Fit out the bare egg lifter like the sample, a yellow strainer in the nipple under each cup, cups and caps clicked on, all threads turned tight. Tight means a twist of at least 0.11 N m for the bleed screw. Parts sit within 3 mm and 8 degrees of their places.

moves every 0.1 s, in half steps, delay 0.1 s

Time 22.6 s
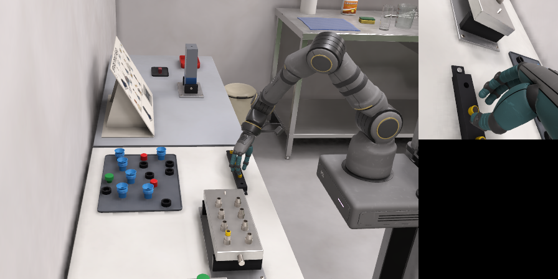C527 R537697582500600500434500425021t512523604i520557605m506557605e583593560

R500520500
R500512500t500504500i500496500m500495500
Rt500504500i500496500m500495500
Rt500504500i500496500m500495500
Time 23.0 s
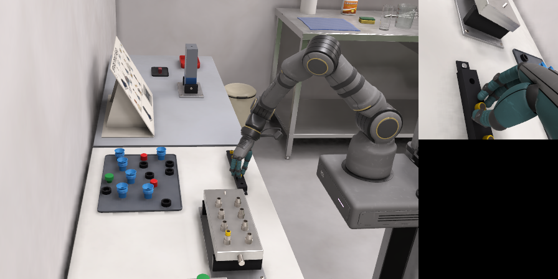C527 R537701582500600500434500425011t513528604i520552605m506551605e581596561

Rt500504500i500496500m500495500
Rt500499500i500496500m500501500
Ri500496500m500501499
Rt500500499i500495500
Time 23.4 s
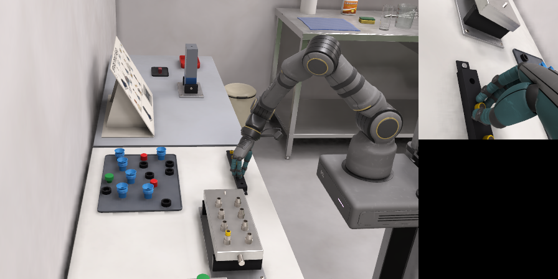C527 R537701582500600500434500425008t513528605i520548605m506549606e580596561

Rt500505499i500499500m500497500
R499494502t501511497i499498499m499495499
R499486502t501515495i499496497m499493497
R498470499500498500500t501514495i499494497m499492496
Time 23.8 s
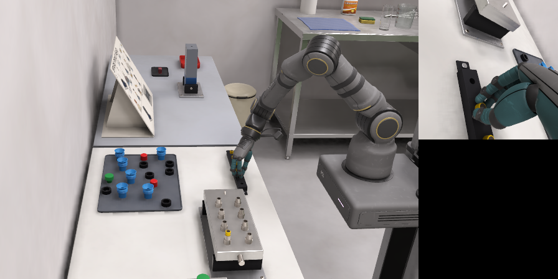C527 R537701582500600500434500425005t513530604i520547605m505549606e580596561

R499452496500496500500
R496432480500490500500
R491416455500484500500
R487410429500478500500i498495498
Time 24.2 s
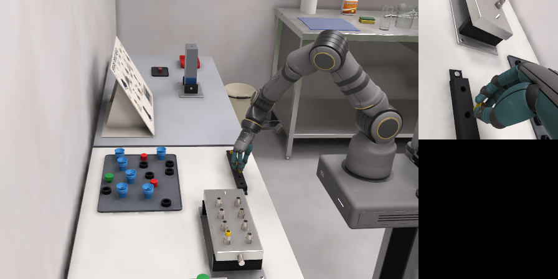C527 R537692581500600500436500423003t513531604i520546605m505549605e584592560

R482414404500474500500
R480426391500472500500
R478440379500472500500
R477452373500472500500
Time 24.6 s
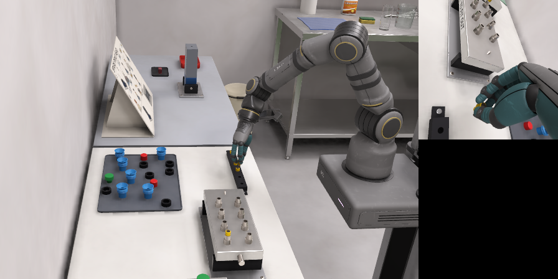C527 R534679565500600501448501414004t513531604i520546605m505549605e595585556

R476462371498474499500
R477470369498474499500
R475476366498474499500
R476482364500472500500t500512496m500492496
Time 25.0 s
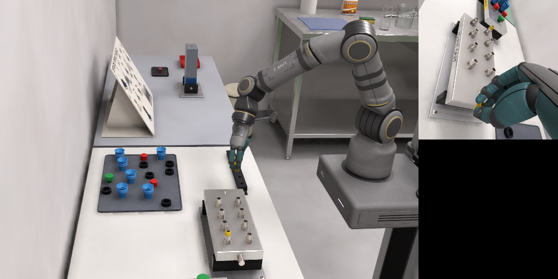C527 R530673544500600500462501408004t513531604i520546605m505549605e599583551

R476486364500472500500
R476492364500472500500
R476496364497472501500e475532446
R475504366497472501500
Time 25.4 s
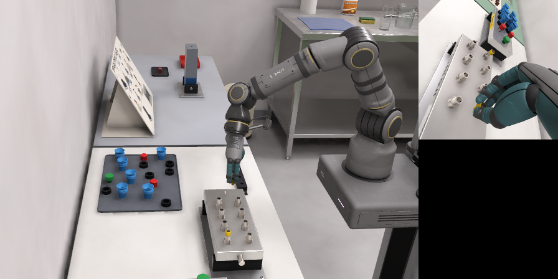C527 R526671522501600501477501403004t513531604i520546605m505548605e598585545

R475510366497474501500
R478516379498476499500
R482520400498482499500
R488520431500488500500
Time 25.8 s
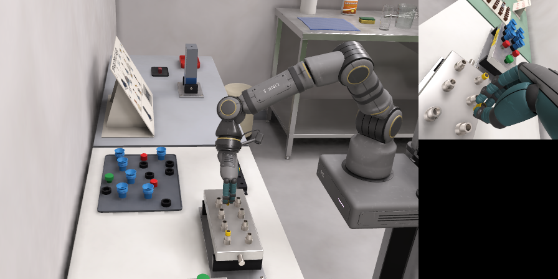C527 R522672500501600501492501400004t513531604i520546605m505548605e593592536

Rt499512496i499496498
R498506487
R499500497497500501500
Rt499510497i500497500
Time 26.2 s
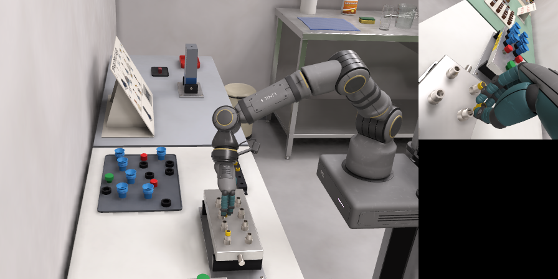C527 R521674494500600501495501400004t512531604i520546604m505548605e590597532

Rt499508498i500498500m500493497
hold
R499506504t499509497
R499514504
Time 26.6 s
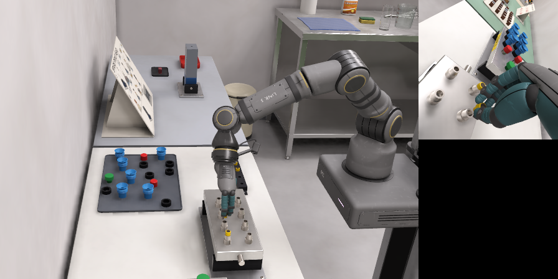C527 R521675493500600500495500400004t512530605i520546605m505549605e590597532

R499518504
R499518504
R499516502
R499516502
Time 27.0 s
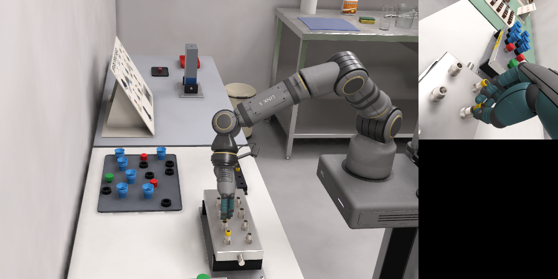C527 R521677494500600500495500400004t512530604i520546605m505549605e589598532

hold
R499506502
Rt500510496
Rt500512496i499497499m499492496
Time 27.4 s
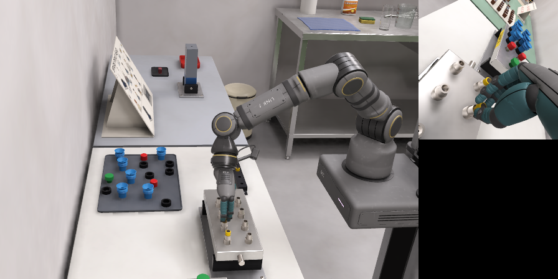C527 R521679494500600500495500400004t512530604i520546605m505549605e588598532

Rt500513495m499491495
hold
R499504502t500512496
R501506503m500491496
R501510503
